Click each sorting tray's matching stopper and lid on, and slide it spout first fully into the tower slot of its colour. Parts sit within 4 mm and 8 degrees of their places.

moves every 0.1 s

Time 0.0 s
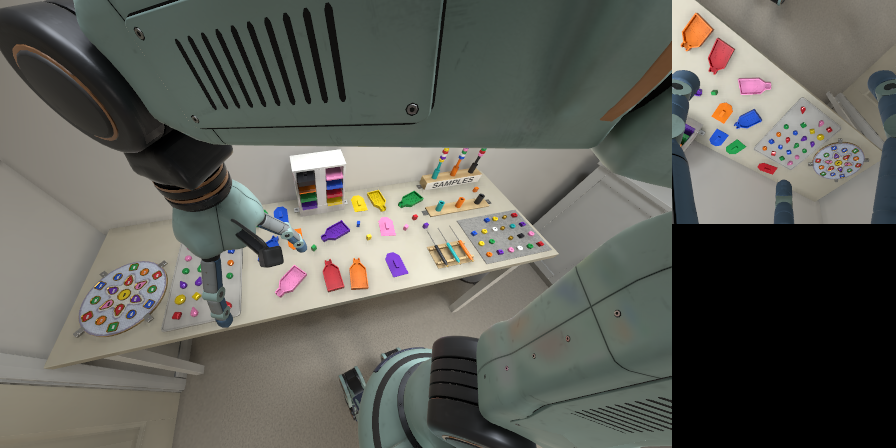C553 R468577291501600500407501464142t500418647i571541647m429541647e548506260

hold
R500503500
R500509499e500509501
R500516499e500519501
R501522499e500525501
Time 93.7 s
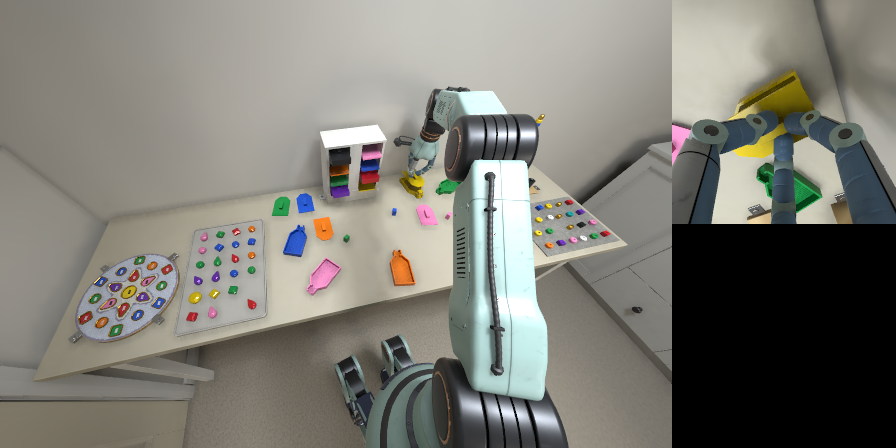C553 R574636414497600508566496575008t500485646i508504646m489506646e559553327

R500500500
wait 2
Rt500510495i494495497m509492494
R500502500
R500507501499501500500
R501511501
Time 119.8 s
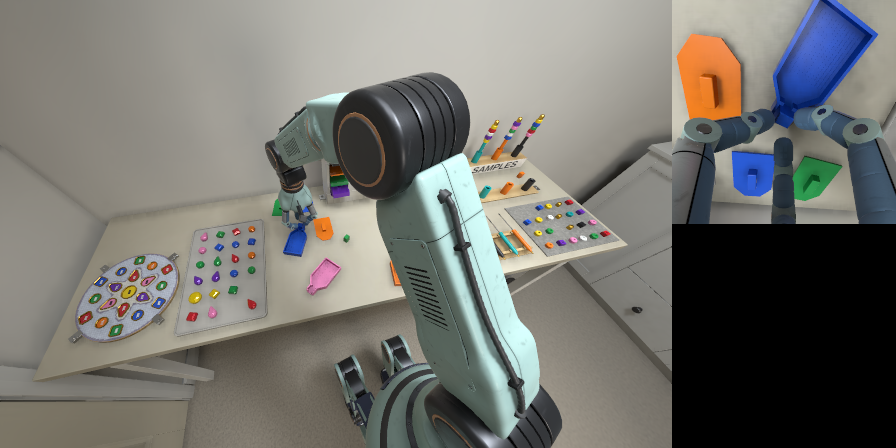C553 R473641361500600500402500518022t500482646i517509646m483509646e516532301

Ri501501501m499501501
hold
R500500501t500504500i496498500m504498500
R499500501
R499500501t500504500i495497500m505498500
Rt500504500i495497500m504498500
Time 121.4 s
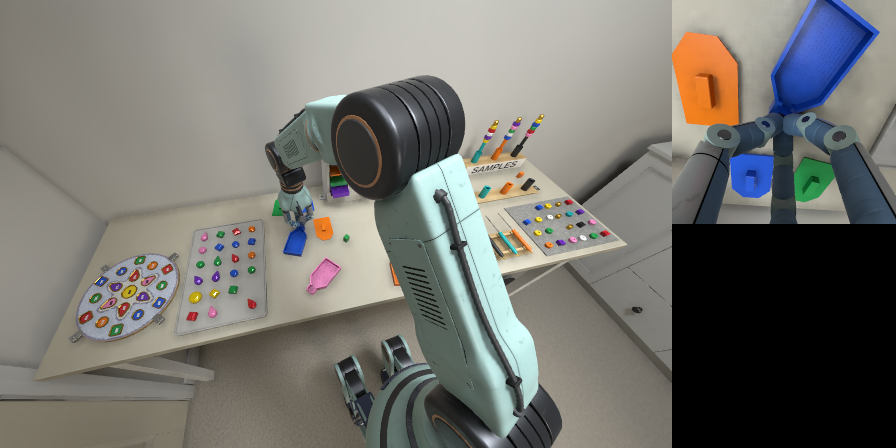C553 R472642362499600500402499518000t500492647i506503647m492504647e515533303

R501519501
R501520500
R500519500
R500515500
R501509500
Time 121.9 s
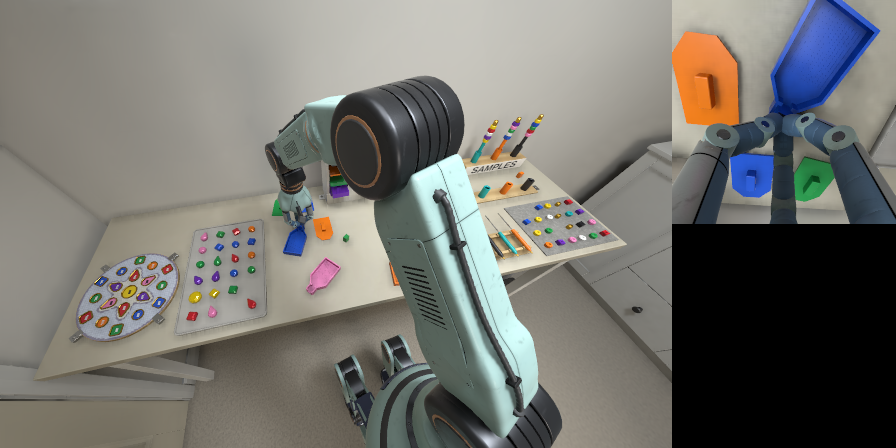C553 R472642362499600501402499518000t500491647i505502646m493504647e515533303

R501504500
R501499500
R500498500t500508497
Rm510495495
Rt500509496i490494494m511494494
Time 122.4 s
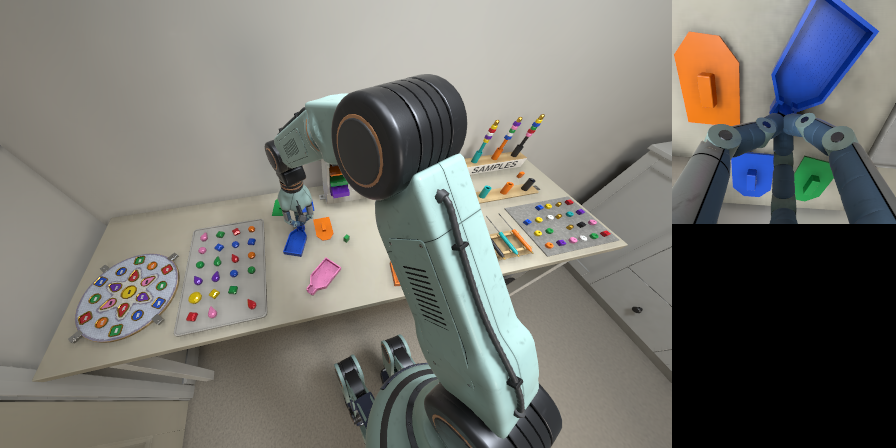C553 R472641362500600500402500518000t500493647i505503647m493503647e515533302

Rt500510495i488493493m512494493
R500500501
R501497505500501500500t500502497i496498496m504498496
R501493509500503500500t500487499i511506499m490506499
R501491514500511500500t500478500i520512500m481511500
R501491519500521500500t500479501i520512501m481512501
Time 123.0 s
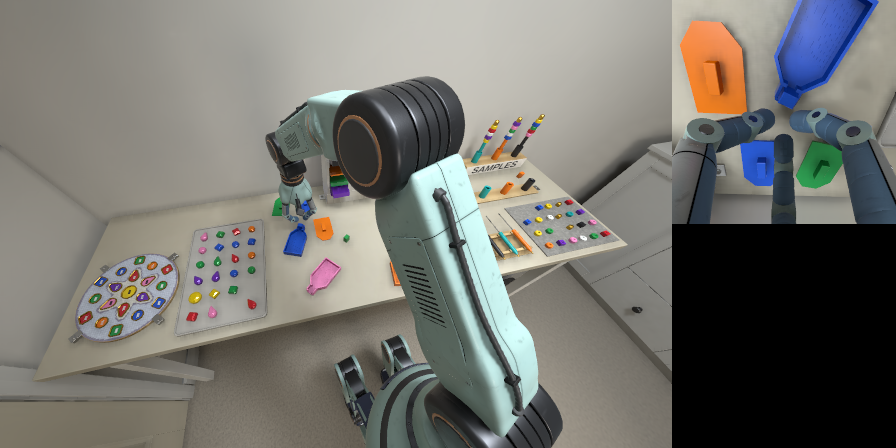C553 R473638367500600500404500529025t500478647i517510647m483510646e516534303

R501495518499529500500t500487500
R501498516500534500500i507504500m494504500
R501499515500536500500
R501500514500536500500
R501501515500536500500
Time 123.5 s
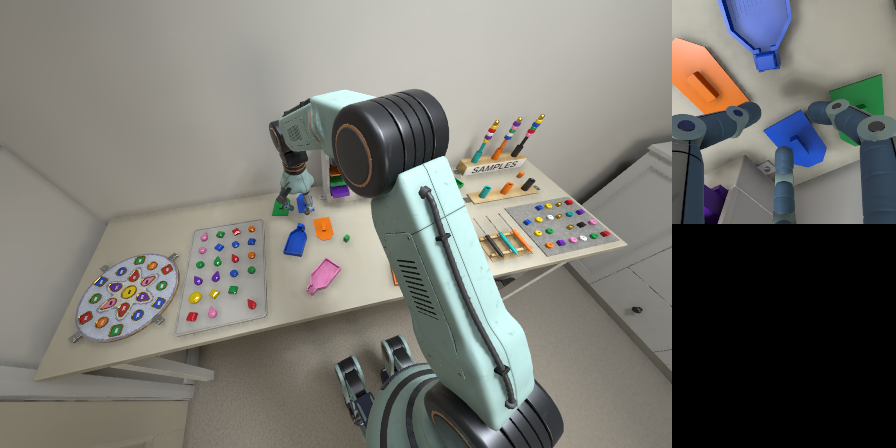C553 R474637375500600500441500581046t500469646i527516647m474516647e515538308

R501502517500534500500
R501504523500529500500
R502506526500522500500
R502506522500512500500
R501504515500504500500
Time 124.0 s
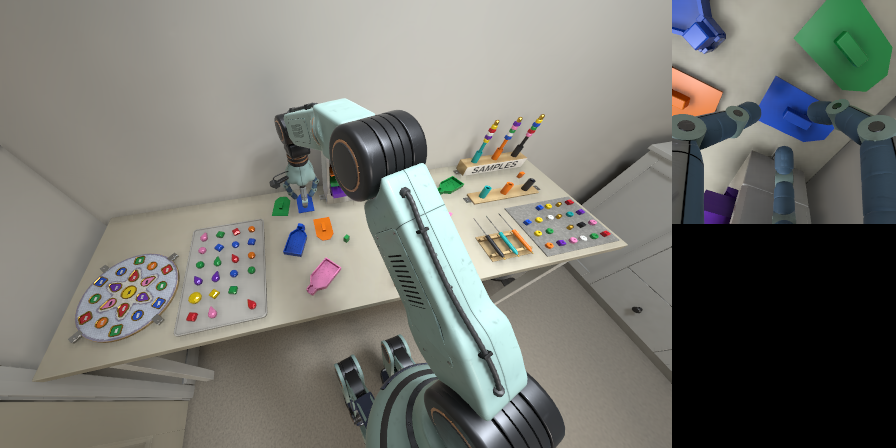C553 R474639386500600499478501598046t500469646i527516647m474516647e514548314

R501502508501501500500
hold
hold
hold
R500503500t500504500i495497500m505497500
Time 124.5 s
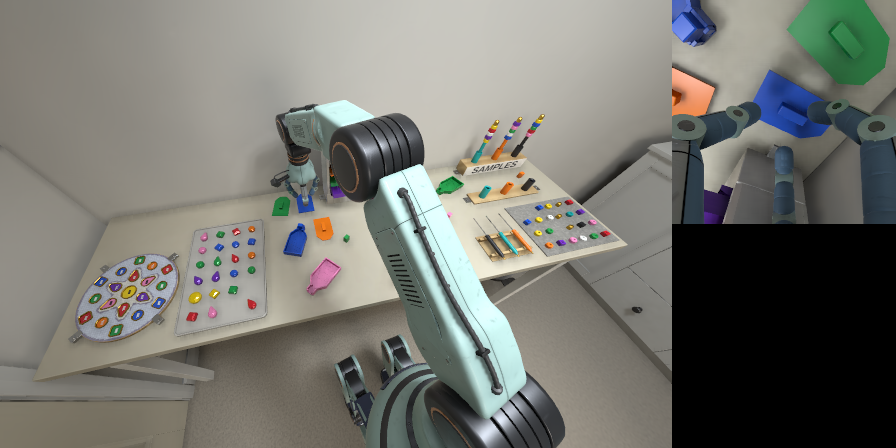C553 R475640388500600500479500598046t500469646i527516647m474516647e514549316

R500507500
R500511500t500504500i495497500
R500513500t500504501i495497500m505497500
R500512500t500504501i495497500m505497500
R500509500t500505500i495497500m505497500
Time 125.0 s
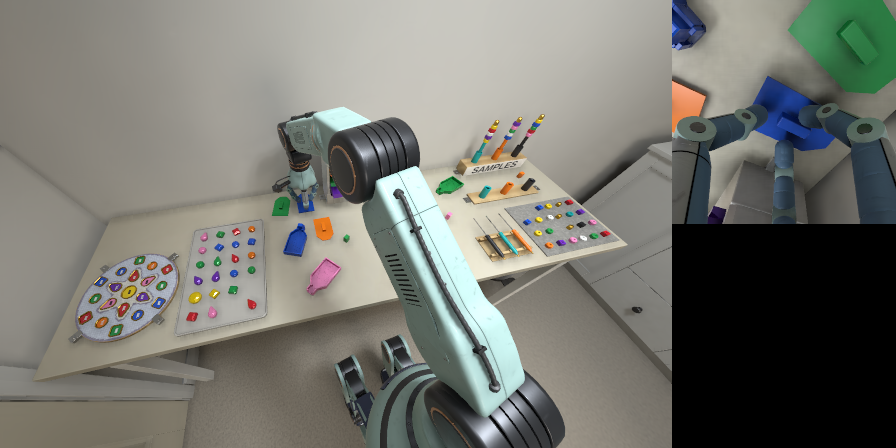C553 R475645388500600500479500598029t500476647i519511647m481511647e513551317

R500505500t500506500i495497500m505497500
R500502500t500506500i495497500m505497500
R500501500t500506500i495497500m505497500
Rt500506500i495497500m505497500
R500501500t500506500i495497500m505497500
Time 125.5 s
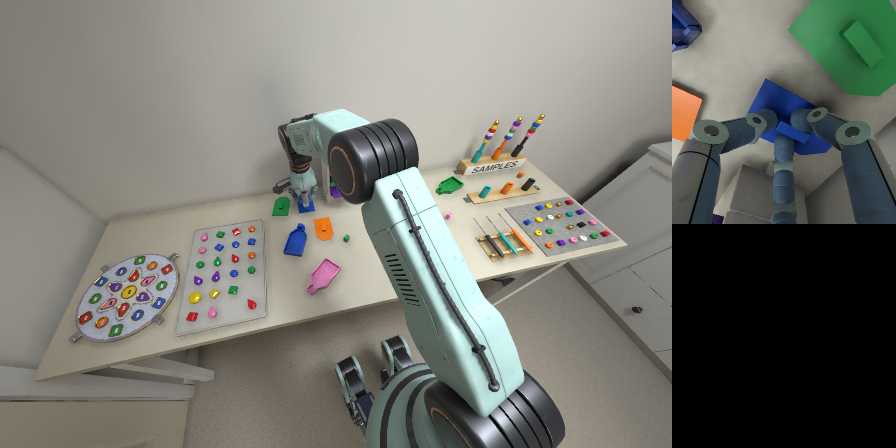C553 R475647388500600500479500598014t500485647i513508648m487507647e513552317

Rt500506499i499499499m501499499
Rt500502500i497499499m502499499
Rt500504497i493496496m507496496
Rt500506496i488494494m512494494
Rt500508495i486492492m514493492
R500499500t500508496i487493493m513494493
R500495500i487494493
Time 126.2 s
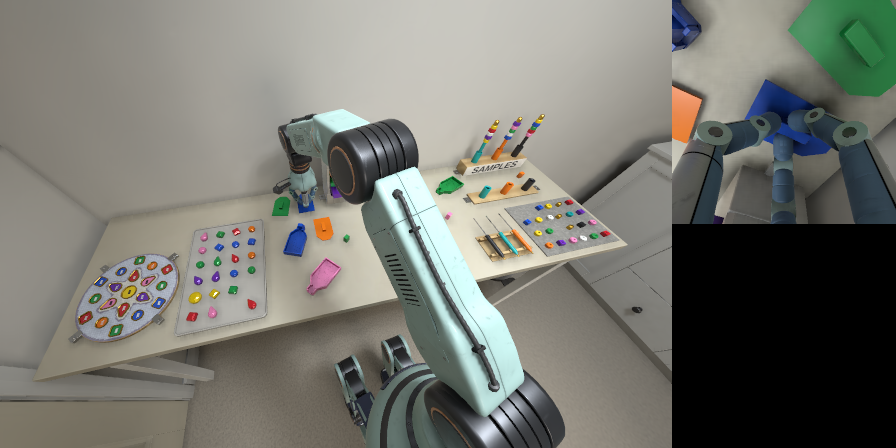C553 R475647388500600500479500598009t500488646i512506647m489506646e513552317

R500489499
R500479496500501500500
R499471490500503500500
R498471479500507500500
R496476468499511500500
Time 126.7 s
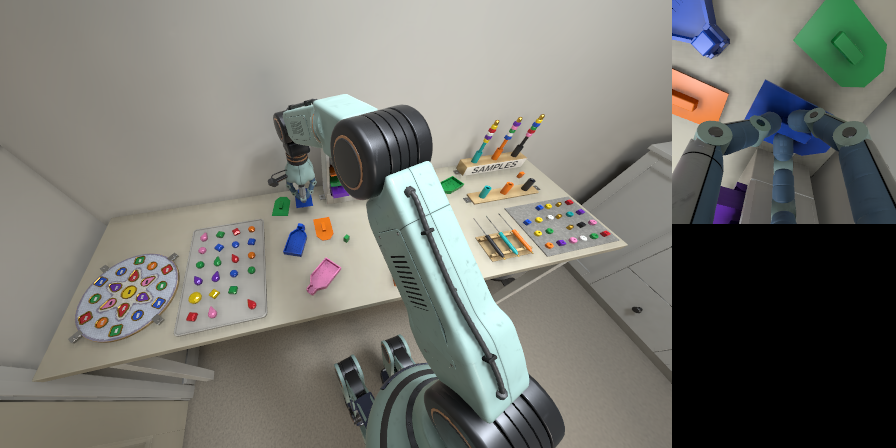C553 R474635383500600500484500599009t500488646i512506647m489506646e515543312

R495486457499515500500
R494495448499517500500
R494501446500516500500
R495505449500514500500
R496508457499510500500
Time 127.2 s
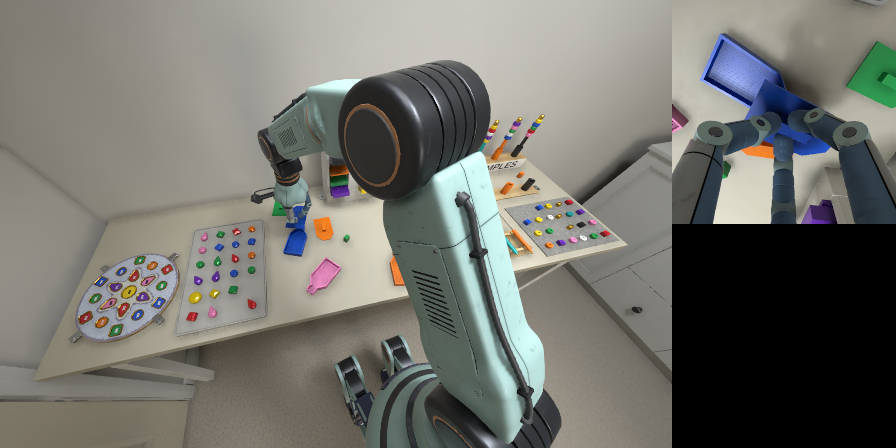C553 R471633357500600501512499599009t500488646i512506647m489506646e517528297

R497510465499506500500
R497509477499503500500
R498507486
R499503494t500507497i486495493m513495494
hold
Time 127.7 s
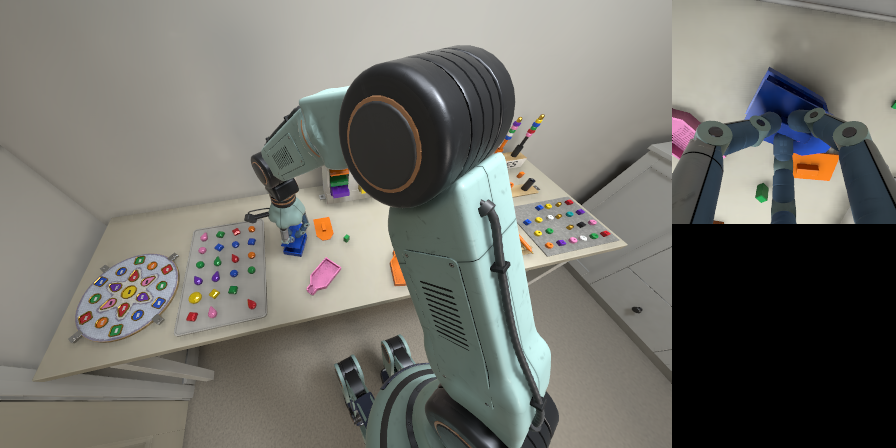C553 R470637345500600500518500598009t500489646i512506647m489506647e517525292

hold
hold
R501505500502500501500
R502509499503499501500m514495493
R501511499503499501500
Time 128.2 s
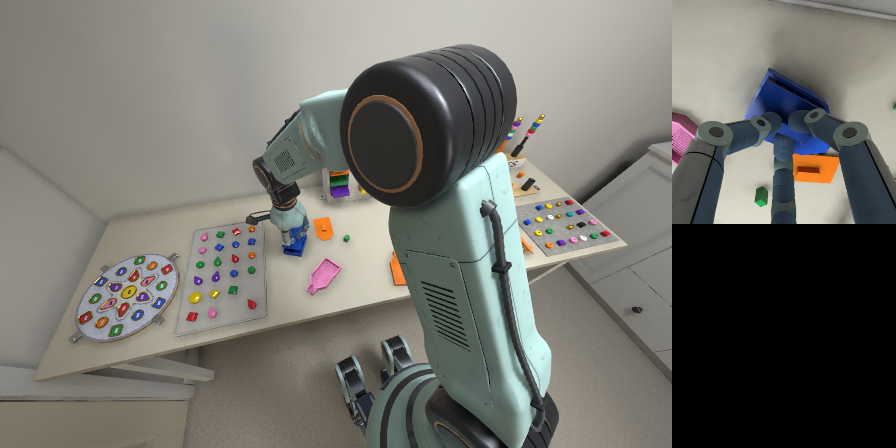C553 R470639345499600502517498599009t500489646i511507647m488506647e517525292

R501513499
R500512500
R500512500
R500511500
R501512500
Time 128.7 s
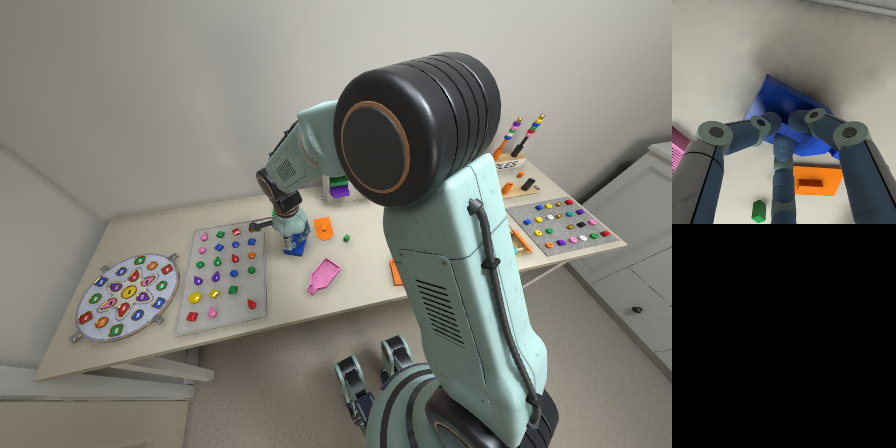C553 R470644345498600504517496599009t500489646i512506647m489506646e516526294

R501515500500500500500t500508496i487493493m512494493
R500518500
hold
hold
R500513500
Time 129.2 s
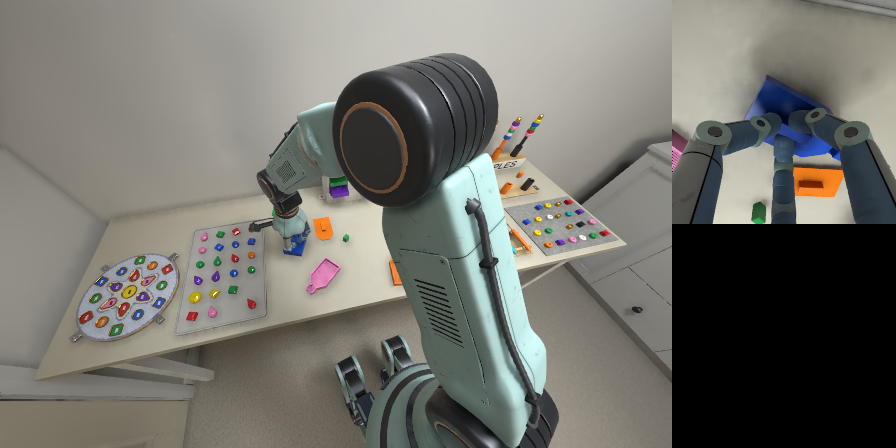C553 R470645346498600504517496598009t500489645i512507646m489506645e515527294

R501507500
R501502500
R500498500
R500497500
hold
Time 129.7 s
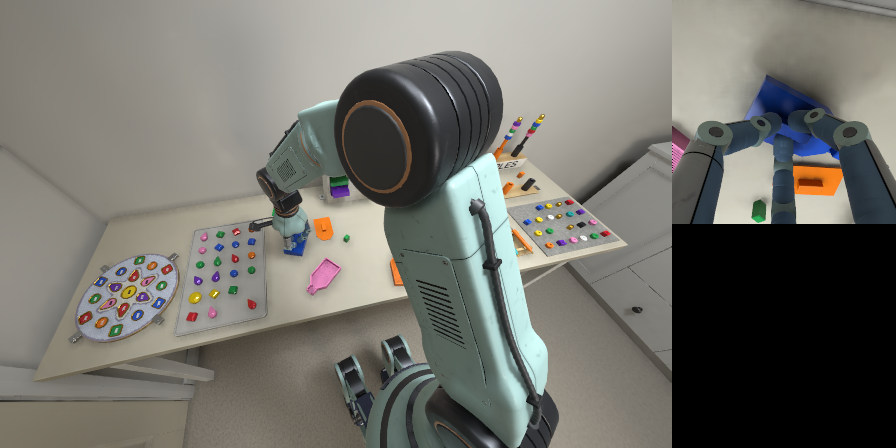C553 R470644345498600504517497599009t500489646i511506647m488506646e516526293

hold
hold
Rt500504498i494497497m507497497
Rt500500499i499500500m501500500
Rt500498500i502501500m498501500
R500499500t500496500i503502500m496502500
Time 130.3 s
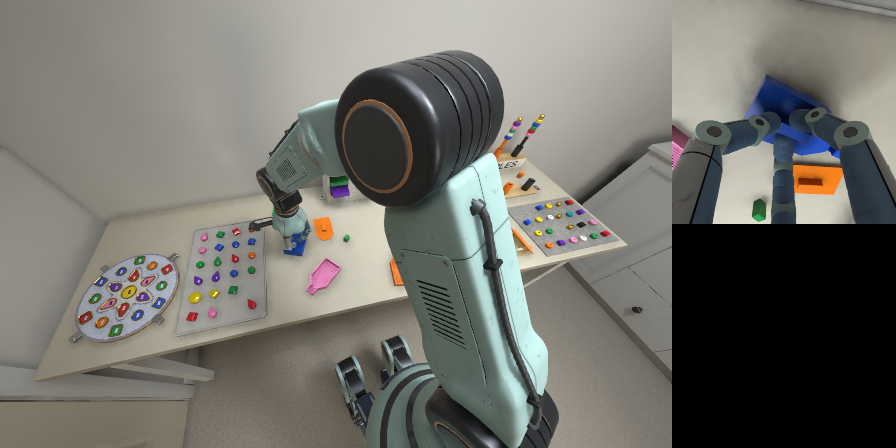C553 R470644345498600504517496599012t500487646i513507647m487507647e516526293

R500496499t500489500i509505499m491505499
R500494497502500499500t500489501i509505500m491506500
R499495492506500498500i506504500m494504500
R497496487509500497500
R498498487508501497500
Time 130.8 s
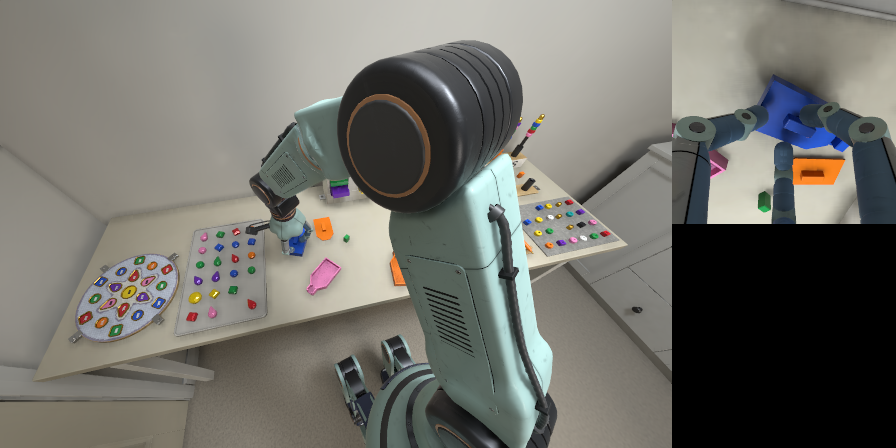C553 R470641342501599512517488598033t500476647i521512647m478512646e517523289

R498499491506501498500
R499500496
hold
hold
Ri505503499m494504500
Ri506504500m493504501
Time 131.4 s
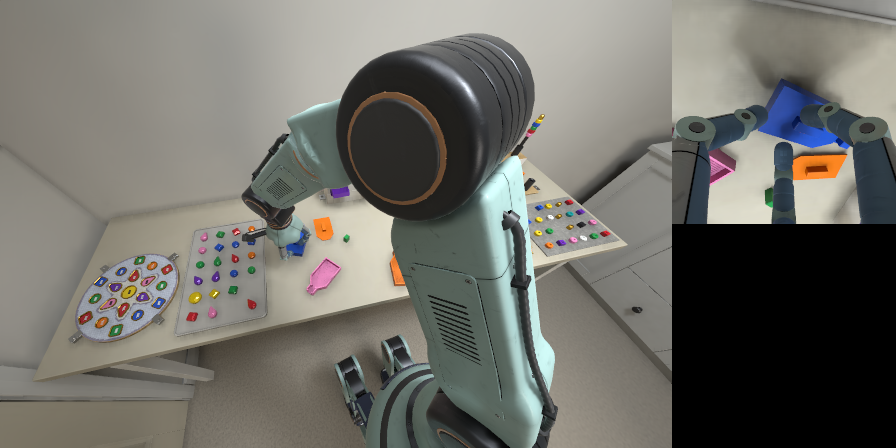C553 R469641340503599517517483597034t500476647i522513647m478513646e517522287

Ri507504501m493505501
Ri508504501m492505501
Ri507504500m493504500
Ri507504500m493504500
Ri507504500m493504500
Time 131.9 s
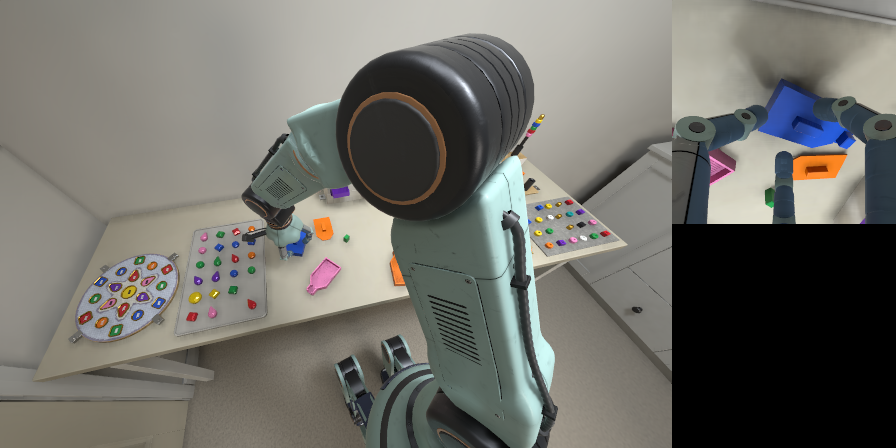C553 R469641340503599517517483597051t500476647i532519647m466519647e517522287

Ri507504500m493504500
Ri507504500m493504500
Ri506504499m495503499
hold
hold
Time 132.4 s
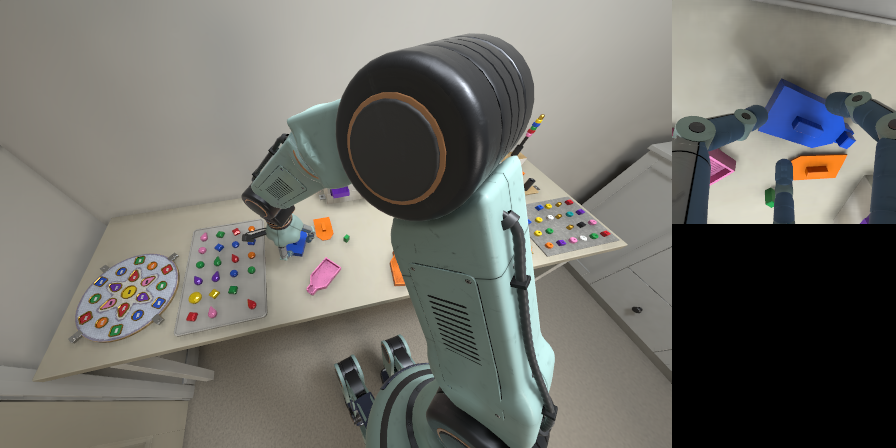C553 R469641340503599517517483597064t500476647i541524647m458524647e517522287

R500506500
R500513499
R500515500
R500513501
R501508501
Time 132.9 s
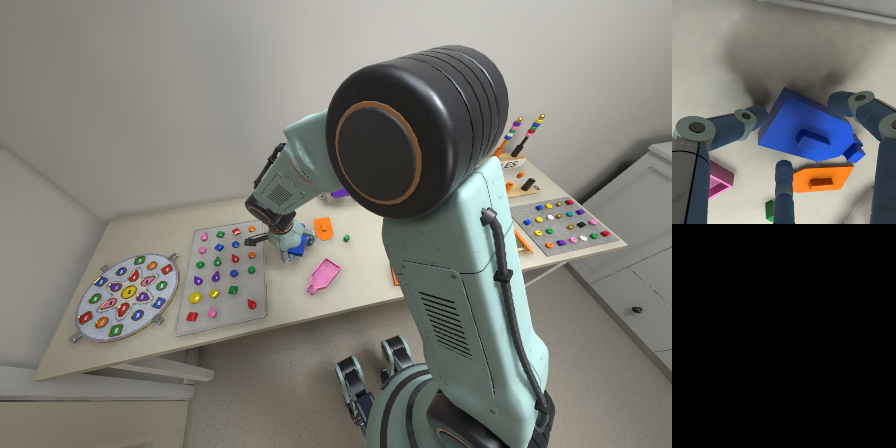C553 R469647340503599517517483597066t500476647i542525646m458525646e515524289

hold
hold
hold
Rt500507500i493496501m507496501
Ri496498502m504498502
Ri496498502m504498502
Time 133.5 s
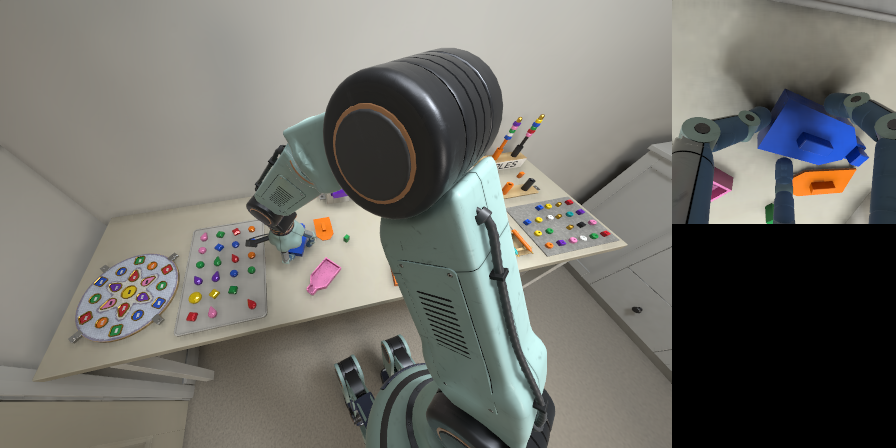C553 R469647340503599517517483597057t500480647i539523647m461522647e514525289

Ri496497502m504498502
Ri496497502
Ri496497502m504497502
Ri495497501m505497501
Ri494497501m506497501
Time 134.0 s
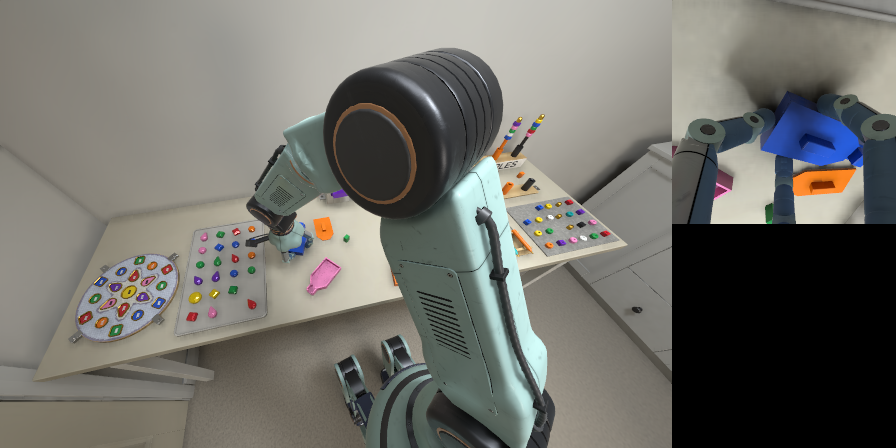C553 R469647340503599517517483597050t500482647i535520650m465520650e514525289

Ri493497500m507496500
Ri492497500m507496500
Rm508496500
Rm508497499
R500500499t500502499
R500495499502499500500m507498499
R500488499503499499500
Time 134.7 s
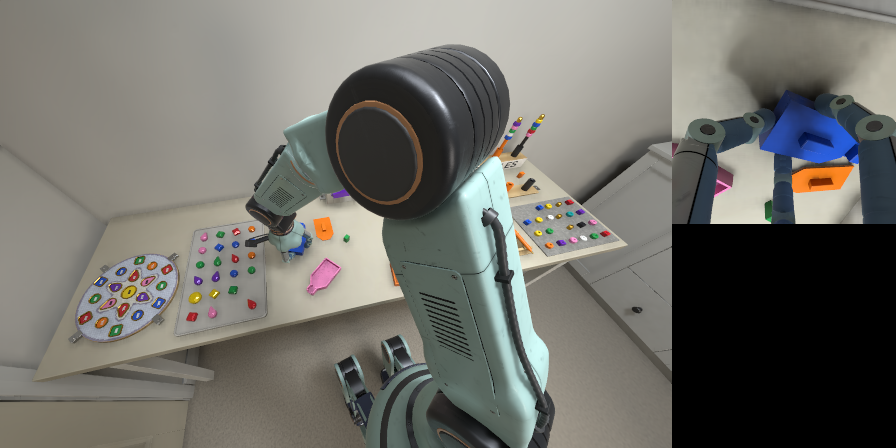C553 R470646340503598519516481597047t500483646i534519651m466518651e515524289

R500480499503500499500t500502499
R502474499502500500500
R514474503501498500500
R528476508500495500500
R541477512500493500500
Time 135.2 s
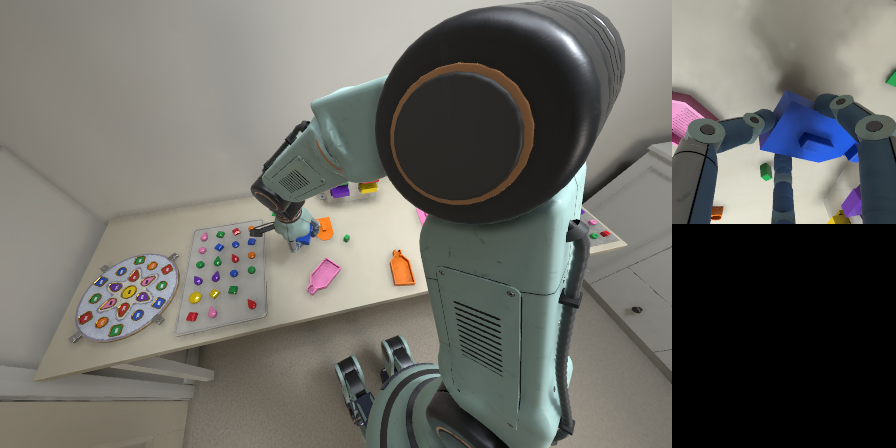C553 R478633342502598521512479597047t500483646i534519651m466518651e523518283

R551477516500492500500
R555478517500491499500
R555478518500491499500
R556478518501491499500
R557478518501491499500
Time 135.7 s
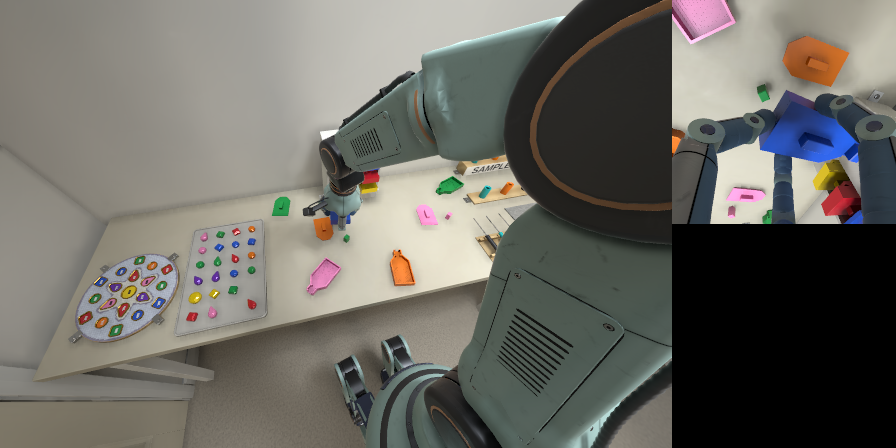C553 R508621351498598521495479598047t500483646i534519651m466518651e538511274

R557477518500490499500
R555478518500491499500
R549481517501492499500
R542483514501493499500
R530488510500495499500
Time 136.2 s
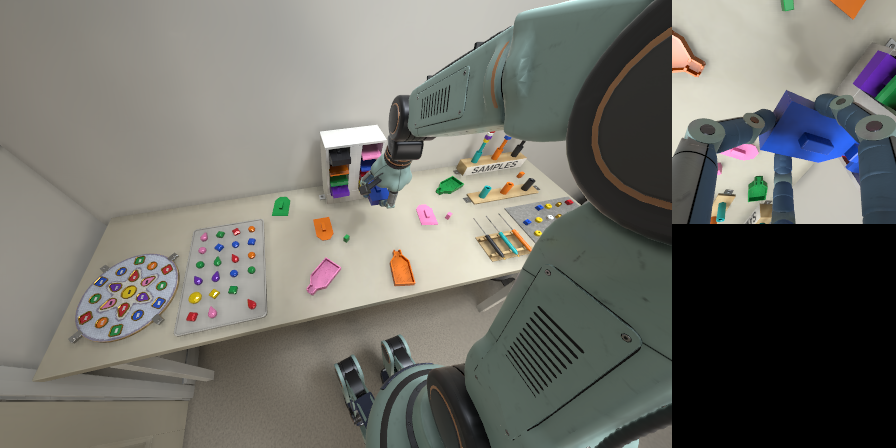C553 R534610359495598521481478596047t500483646i534519651m466518651e543509269

R518493506500497499500
R508497503
hold
hold
hold
hold
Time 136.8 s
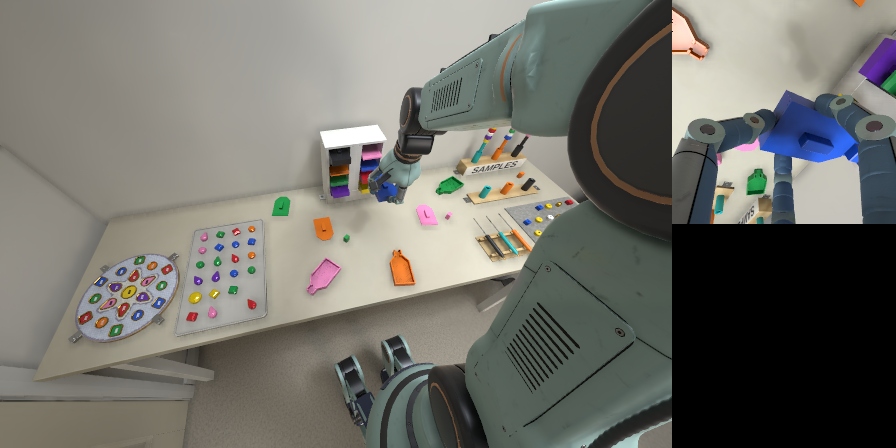C553 R537609360495598521479479595047t500483646i534519651m466518651e544509269

R499500505500500501500
R499500511500500502500
R497501519500500502500
R495500525500500502500
R494500528
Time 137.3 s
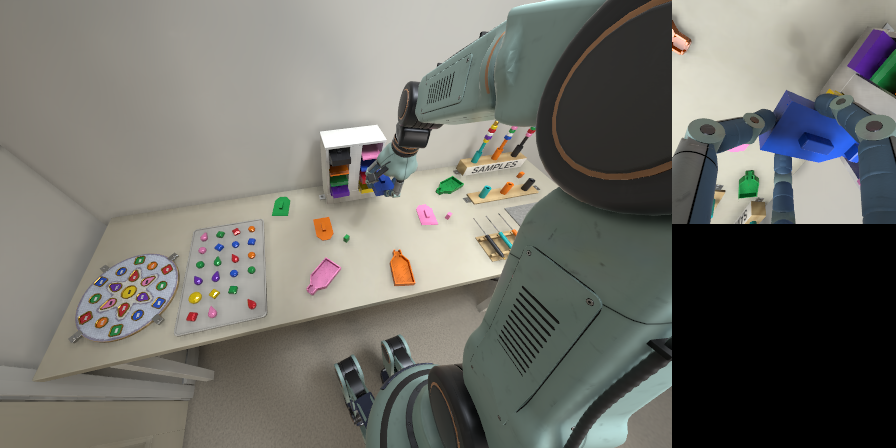C553 R536609367493598520479479595047t500483646i534519651m466518651e543511276

R494500529501500501500
R494501527
R494501526
R494501524
R495500521
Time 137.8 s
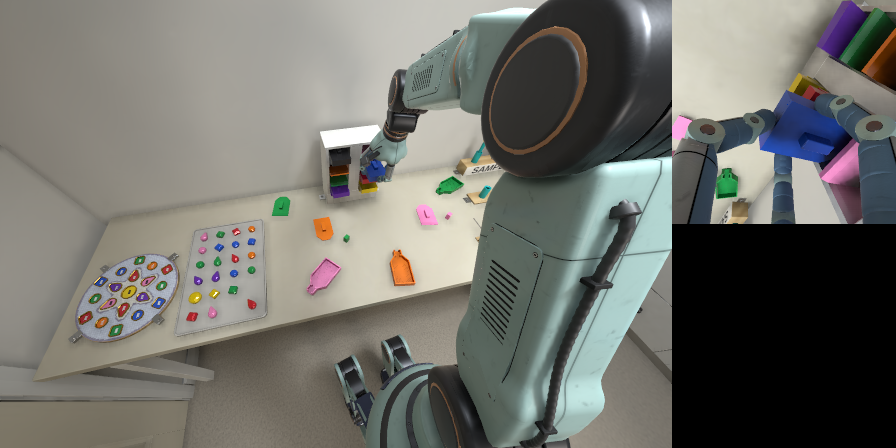C553 R533610382492598521479478595047t500483646i534519651m466518651e542516289

R496500517
R497500512
R498500507
hold
hold
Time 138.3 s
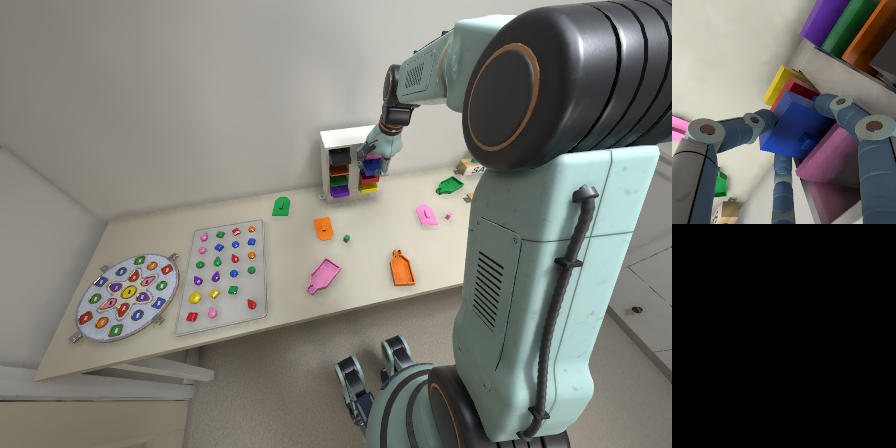C553 R531610387492597521479478595047t500483646i534519651m466518651e542519293

hold
Rt500507500i506504500m494503500
Ri508505500m492505500
Ri509505500m491505500
Ri504502500m497502500
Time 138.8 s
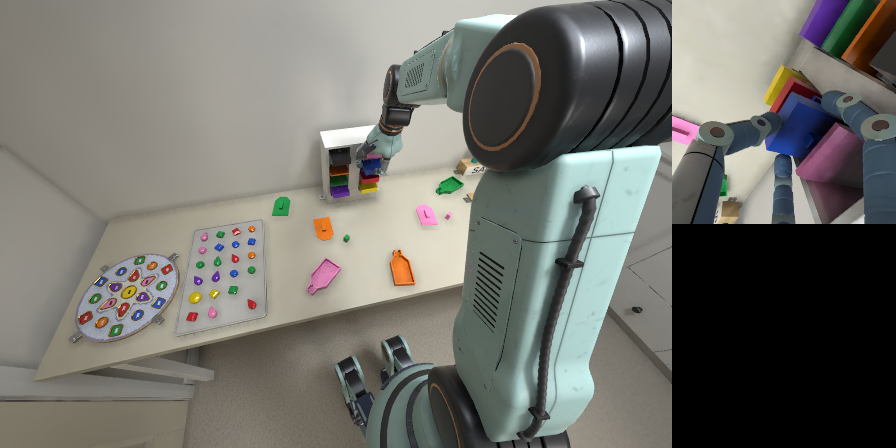C553 R531610387492597521479478595053t500489646i541523652m460522651e542519293

Ri498499500m502499500
R500501500i496497500m504498500
hold
Ri501501498m499501498
Ri504503498m496503498
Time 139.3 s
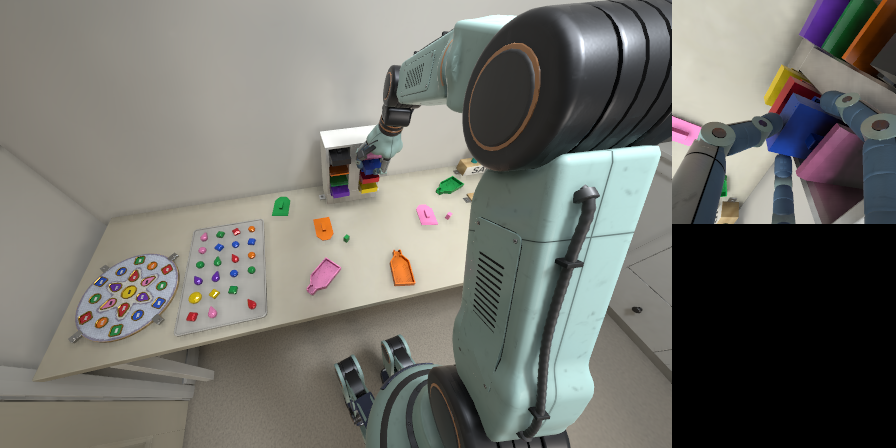C553 R531610387492597521479478595050t500490646i539522651m461522650e542519293

Ri504503498m496503498
Ri502502498m498502498
hold
Rt500509498
Rt500507498i498499498m502499498
Rt500505499
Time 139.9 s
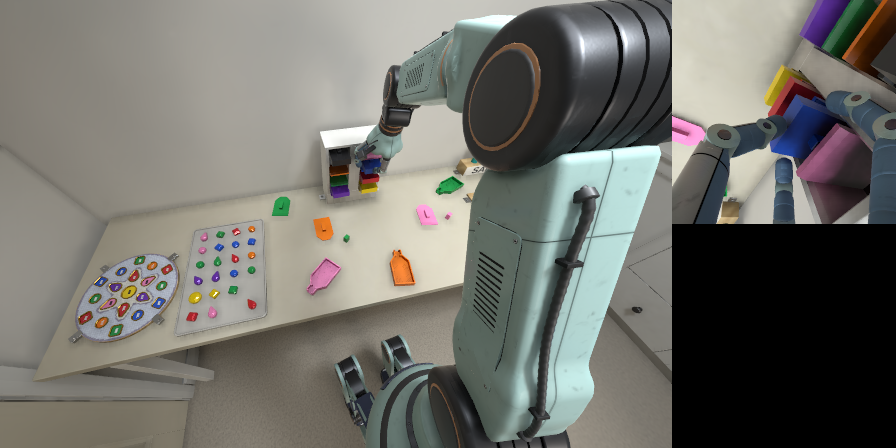C553 R531610387492597521479478595050t500496645i541524648m459524648e542519293

Ri498499499
Rt500499500
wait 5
R500501501503500501500
R499502502507500502500
R499503502509500502500
